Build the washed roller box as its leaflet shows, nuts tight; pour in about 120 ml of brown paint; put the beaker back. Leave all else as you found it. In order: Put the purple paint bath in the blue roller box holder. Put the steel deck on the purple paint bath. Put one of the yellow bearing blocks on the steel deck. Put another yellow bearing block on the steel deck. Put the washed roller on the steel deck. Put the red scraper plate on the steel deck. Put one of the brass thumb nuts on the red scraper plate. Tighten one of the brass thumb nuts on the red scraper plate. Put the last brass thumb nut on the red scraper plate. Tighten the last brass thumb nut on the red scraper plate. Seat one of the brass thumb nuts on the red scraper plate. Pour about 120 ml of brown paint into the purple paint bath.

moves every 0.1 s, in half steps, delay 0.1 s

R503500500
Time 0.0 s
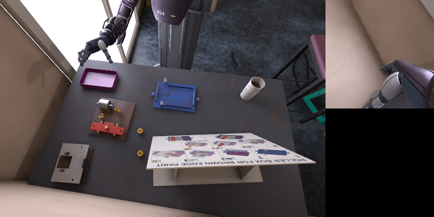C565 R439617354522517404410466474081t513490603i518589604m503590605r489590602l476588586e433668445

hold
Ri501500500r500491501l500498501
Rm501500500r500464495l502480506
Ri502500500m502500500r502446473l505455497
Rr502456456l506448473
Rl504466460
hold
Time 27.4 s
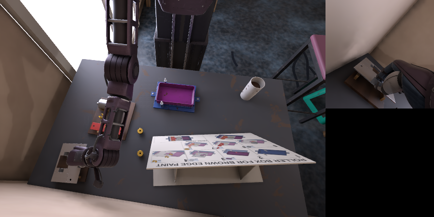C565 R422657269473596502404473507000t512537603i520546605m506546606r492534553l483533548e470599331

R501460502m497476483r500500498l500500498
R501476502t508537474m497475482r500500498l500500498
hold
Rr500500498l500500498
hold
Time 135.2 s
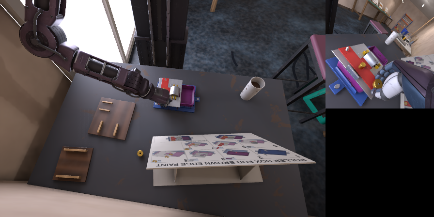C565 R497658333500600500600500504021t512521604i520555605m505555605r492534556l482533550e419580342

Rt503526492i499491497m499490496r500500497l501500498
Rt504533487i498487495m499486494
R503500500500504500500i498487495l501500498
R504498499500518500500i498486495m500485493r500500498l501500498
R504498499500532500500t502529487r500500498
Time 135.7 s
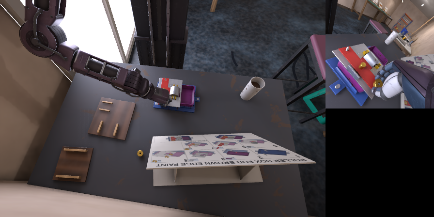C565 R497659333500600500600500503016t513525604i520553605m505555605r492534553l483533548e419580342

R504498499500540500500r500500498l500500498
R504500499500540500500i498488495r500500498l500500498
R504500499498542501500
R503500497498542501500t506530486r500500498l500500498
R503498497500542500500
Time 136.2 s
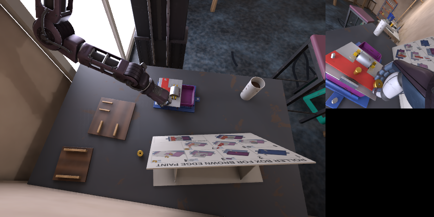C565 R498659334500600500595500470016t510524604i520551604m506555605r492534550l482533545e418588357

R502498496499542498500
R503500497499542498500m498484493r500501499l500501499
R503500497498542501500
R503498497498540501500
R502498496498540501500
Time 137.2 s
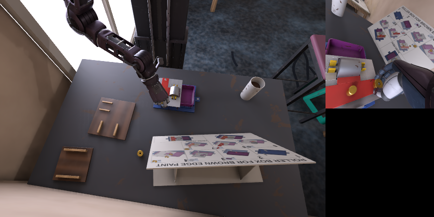C565 R498658334500600500560500420015t509525604i521552604m504554605r492535547l482535543e428598386

hold
hold
R502500499t505514496i498494498m501493497
Rt499500500i500500499m500501500r501499500
R503500497500478500500t499498500i500502500m500502500
R503500497500442500500t500496500i500504500m499504500
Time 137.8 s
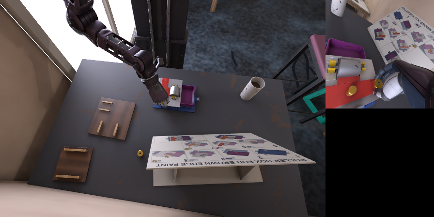C565 R498658334500600500561500420018t508524604i521553605m504556605r492535547l482535543e428598386

R502500499500416500500t501497500i500504500m499504500e441460375
R500500497500406500500i500502500m500502500
R500500500501404502500t500499499
R500500500503404500500t500498500m500499500r500500501
R497500500503428500500m500499500
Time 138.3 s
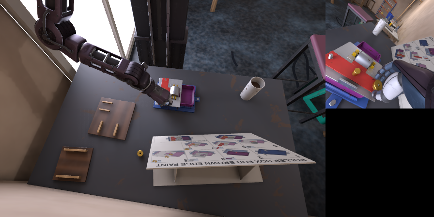C565 R498658334500600499598500480026t509519604i521557605m504559605r492535547l482535543e418589358

R496500495501464502500t500499500
Rt501500500i500501500m501500500r499500502l500499502
Rt502501500i499502500r499499503l500498505
Rt503501500m501501500l500499503
Rt503502500i499500500m501499500r500499505l501499506
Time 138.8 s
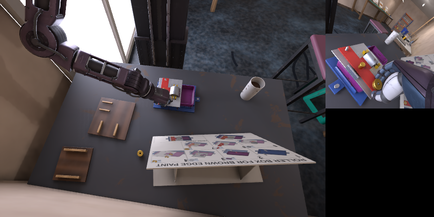C565 R497658333500600500600500504027t510518604i520558605m504559605r491534550l482533546e419580342

Rt502505500i500496500m501495500r500500505
Rr500500504
Rt500504500i500496500m500495500l500500501
Rt500499500i500496500m500499500
Rt501506499i499498500m500497499
Rt502518494i499493497m500491496r500500498l500500498
Rt503527490i498489496m499487494l501500498
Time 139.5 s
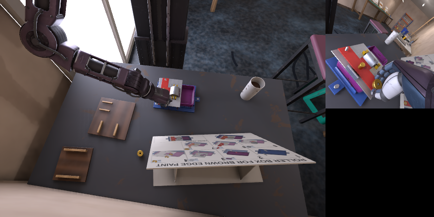C565 R498658333500600500600500504021t512521604i520554605m505555606r491534555l482533550e420580342

R501500502t502521493i499491497m499490496r500500498
R504500502500510500500i498491497m499489495r500500498l501501498
R504500502500524500500t503521493i498490497m500488495r500500498l501500498
R504500502500536500500t504524492i498489497r500500498
R503500500499540498500t505527489i498488496m500487494r500500498l500500498
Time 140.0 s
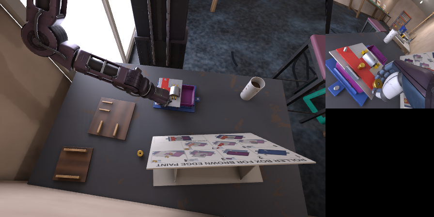C565 R497659333500600500600500497017t511524604i520553605m504554605r492534552l483533547e419582345

R503500500499542498500t507529487i498488495m500485493r500500498l500500498
R502500499500542500500r500500498
R503500497500542500500i498489496r500501498l500500498
R503500497498542501500t508529487r500501498
R502500499498542501500
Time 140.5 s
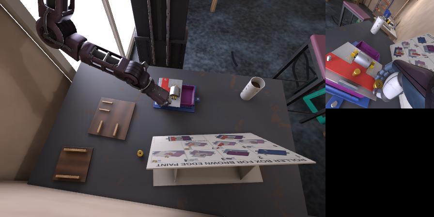C565 R498659334500600500593500464017t509524604i520552604m506555605r492534549l482533545e418590362

R502500499500542500500
R502500499500542500500t512528488m498483492r500501499l500501499
R502500499498542501500
R502500499498540501500
R502500499500540500500t513528488i497488496r500501499l500501500
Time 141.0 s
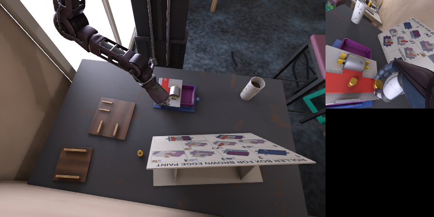C565 R498659334500600500575500434016t507525603i520552604m505555605r492535547l482534543e423596378

R502500499500532500500
Rt514528487l500501500
R502500499498506501500
hold
Rt515529487i498488495
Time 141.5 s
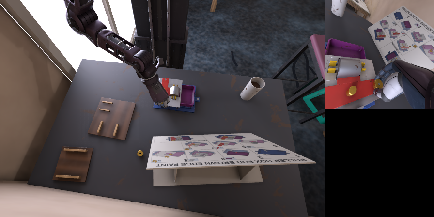C565 R498658334500600500560500420016t508525603i520552605m505555605r492536547l482535543e428598386

Rt511521493i498491497m499488495
R502496499t503506499i499497499m500496499e497498493
R502492499t499499500i500502500m500501500e495498494
R500486497t499497500i500504500m500503500
R500478497t500495499i500505500m500505499
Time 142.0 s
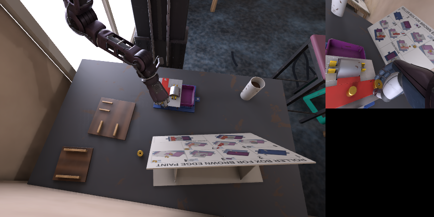C565 R498658334500600499560500420018t509524604i520552605m505556606r492536547l482535543e427598385

R500474500t502496500i499505500r500499501l500500501
R501474502t503497500m500502500r500498505l501498504
R503482500t503499501r500499504l500499503
Rr500498504l501499505
Rt502501500r500499505
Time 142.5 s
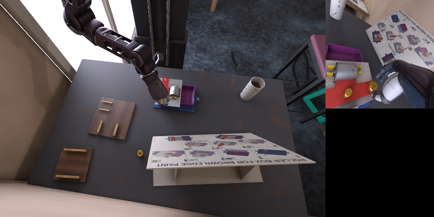C565 R498652334500600499559499420029t511518604i520559605m505560605r492535550l482534546e426598385

Rt501501500l500499503
Rt501499500i500502500m500501500
R499492498502500499500t500496500i500504500m500504500
R496476495503500497500
R479460486507498492500l501500501
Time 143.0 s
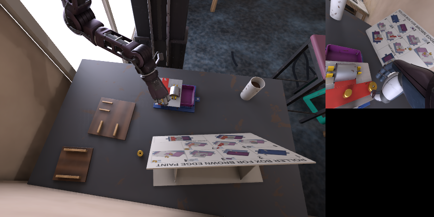C565 R498652333500600499560500420029t512519604i520560605m505560605r492533555l482533549e426598385

R459446474513496484500
R441446465520496477500
R435450460523496471500
R432462457525494470500
R434472456526494469500
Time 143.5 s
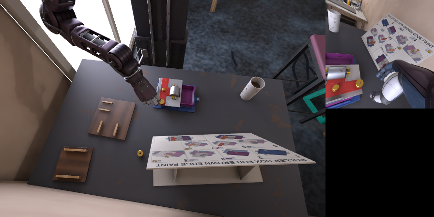C565 R487640328515598512561500421036t512515604i520563605m505564605r492533555l482533550e411590377

R438484455526494469500
R440492454526496469500
R440498448526496472500
R440500441524496473500
R452498431515494480500
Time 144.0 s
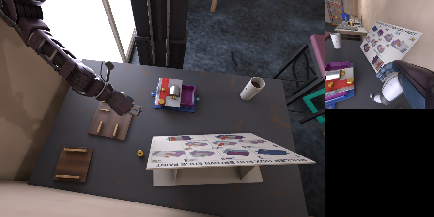C565 R472636317537587533565501424036t512515604i520563605m505564605r492533555l482533550e397575364

R470496421501492494500
R490496423487490513500
R506496434479492525500
R517500445474494528500
R522504451471496528500
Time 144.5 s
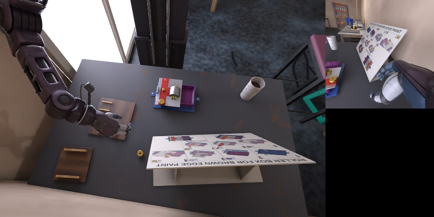C565 R465636300535587535570500429036t512515604i520563605m505564605r492533555l482533550e402574353

R525512454470496527500
R525524454470494527500
R529546456473494527500
R533572458476496524500
R534586465479498519500
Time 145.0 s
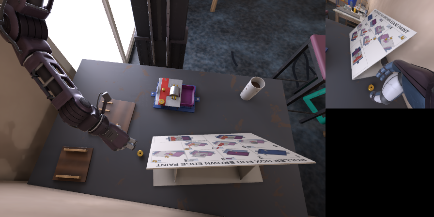C565 R469641287513598514573500432036t512515604i520563605m505564605r492533555l482533550e409575345

R530588473483498514500
R525574483486498511500
R518556488491498508500
R509532492494500505500
R503516497
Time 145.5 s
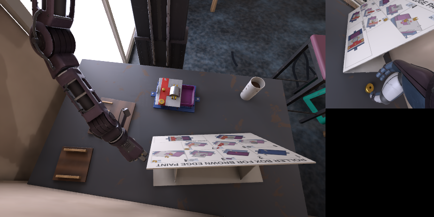C565 R476660280501600501575500434036t512515604i520563605m505564605r492534555l482533550e425582341

hold
hold
hold
R503508503501500502500
R503518503
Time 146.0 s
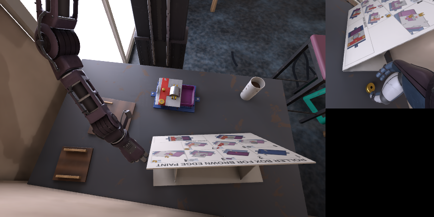C565 R476662279500600500575500434036t512515604i520563605m505564605r492534555l482533550e427583341

R504526502
R503528500
R503526500
R501522502
hold
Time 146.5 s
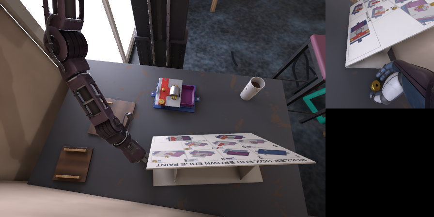C565 R476668279500600500575501434036t512515604i520563605m505564605r492534555l482533550e432585340

hold
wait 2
Rt500506500i500495500m500494500
Rt500512500i500489500m500488500
Ri500489500m500488500
Rt500506500i500494500m500495499
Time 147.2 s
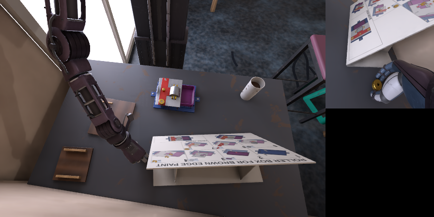C565 R476669279500600500575500434026t512520604i520559605m505559606r492534555l482533550e434585340

Rt501505498i500500499m500498498l500500499
Rt502514495i499496498m500495496r500500498l500500498
Rt503521492i499492497m500491496
R503500500t502519493r500500497l501500498
R503498500i498490497m500489496l501500498
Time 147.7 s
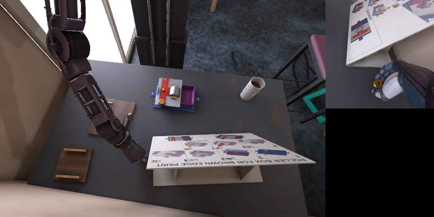C565 R476669279500600500575500434018t513525603i520555605m505556605r492533554l482533549e434585340

R503488500i498489497r500500498e485492494
R503474500r500500498l500500498
R500460500i499490497r500500498l500500498
R501452502
R501454502t501519493r500500498l500500498
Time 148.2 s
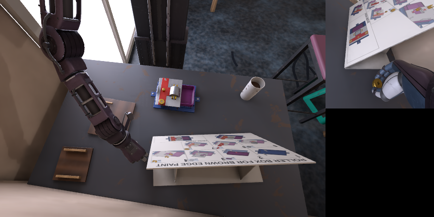C565 R476665279500600500575501434017t513525604i520555605m506555605r492533551l483533546e429583340

R503466500
R501482502
R503492500r499501499l500501499
hold
hold
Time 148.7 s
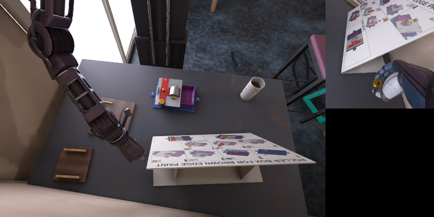C565 R476658279500600500575500434017t512525604i520554605m506555605r492533549l482533544e424581340

R497486512500496500500
R493470526500490500500t503519493r500501499l500501499
R485450545500482500500
R479438560500474500500
R475434577500468500500
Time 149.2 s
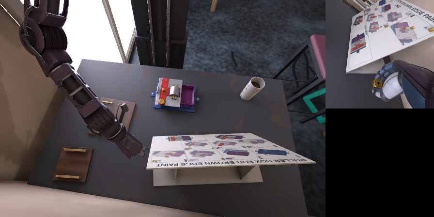C565 R474653283500600500579500438017t512525604i520554605m506555605r492535548l482535543e418579342

R476442588500462500500
R478458594502458499500
R481474595502458499500
R486486594502458499500e456470525
R491496594503458500500e466476522
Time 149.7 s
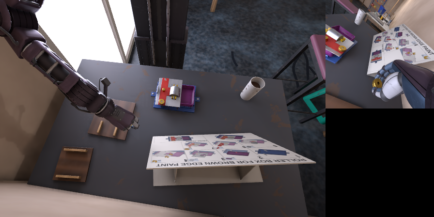C565 R468641304500600499594500465017t513525604i520554605m506555605r492535547l482535543e400571351

R500500592503458500500e477484519
R513500592502458499500e487492516
R527500591500456500500
R539500587500458500500
R553500585501458502500
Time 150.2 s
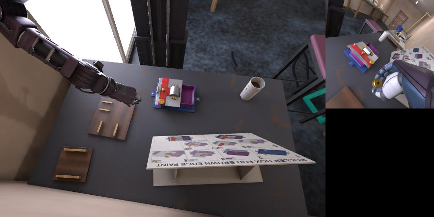C565 R468640327500600499600500500017t513525604i520554605m506555605r492535547l482535543e395568355

R562500584503458500500
R571504582502458499500
R574510582502458499500
R578524581500460500500
R580536574500462500500
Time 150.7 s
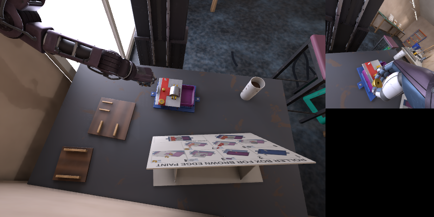C565 R481641345500600500595500532017t513525604i520554605m506555605r492535547l482535543e403575352

R573544562500468500500
R562544548500474500500
R545538533500482500500
R531528519500490500500
R519518511500494500500
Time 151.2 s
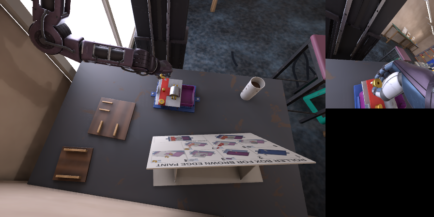C565 R499651361500600500581500558017t513525604i520554605m506555605r492535547l482535543e420586350

R511510507
R508504504
hold
hold
hold
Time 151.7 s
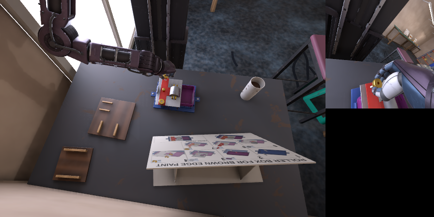C565 R502654363500600500580500560017t513525604i520554605m506555605r492535547l482535543e423587350

R500504500
R499508498
R500512500
R500514500
R503514500
R503514500
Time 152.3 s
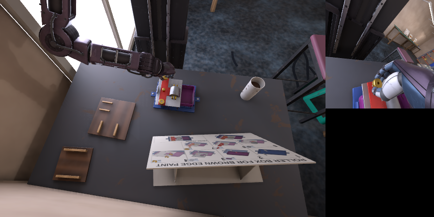C565 R501656363500600500580500560017t513525604i520554605m506555605r492535547l482535543e424588350

R503508500
hold
Rm499491497r500501499
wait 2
R503502500t504530486i497485494m499485493r500501500l500500501e505492481
Rt506538478i497480491m499480490e512476452
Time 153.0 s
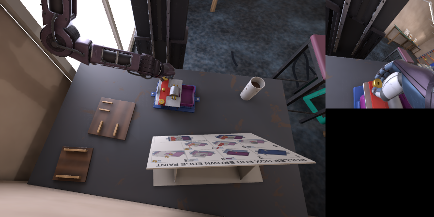C565 R502657363500600500580500560017t513525604i520554605m505554605r492536547l482535542e424588351

Rt506539477i497480491e520464430
Rt506540476i496479491m499480490e530458425
Ri493481492e535456428
Rl500500499e543454435
Rt507540476i497479491e549456440
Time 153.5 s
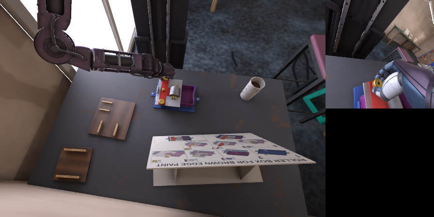C565 R501657363500600500580500560016t513525604i517554605m504553605r492536547l482535543e429580336

Re550458447
Rt502540476i503476490m501482491e549464456
Re546468465
Rt498528488i501483494m500489495e537476476
R499500506t499508498i499496499m498496498
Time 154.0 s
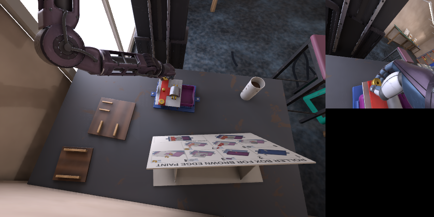C565 R502657363500600500580500560015t519525604i519554605m507552605r492536547l481535542e440570324

R501500507500512500500t500501500i497501500m498499500
R505498506502550499500
R505498503502588499500i498500500m499499499
R500500503500612500500i499499500
R498502501498618501500t502507498i500496500
